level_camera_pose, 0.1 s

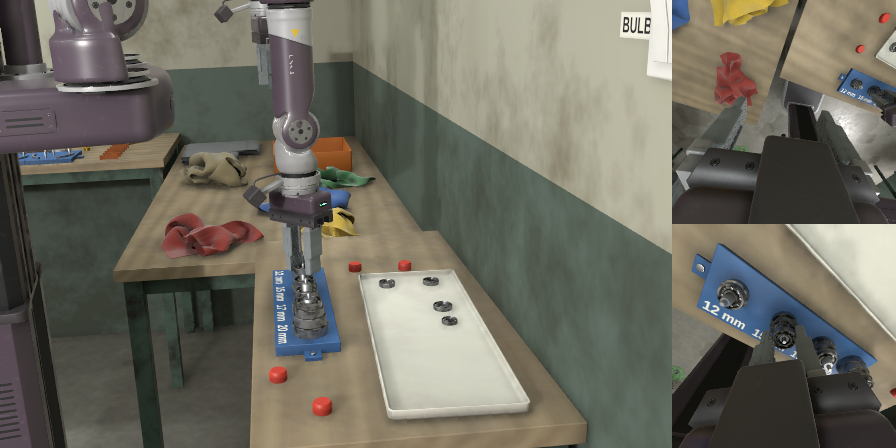R -69 406 1169, 0 100 0, 78 0 -62, 30. L -134 141 1511, 0 100 0, 27 0 -96, 94. Base. Camera 473, -1 28 96, 100 4 0
R483602542500600500578500438030 L466535628500600500527500404094 B500500500

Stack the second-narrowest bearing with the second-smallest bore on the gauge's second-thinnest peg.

R483603542500600500578500438019 L467535628
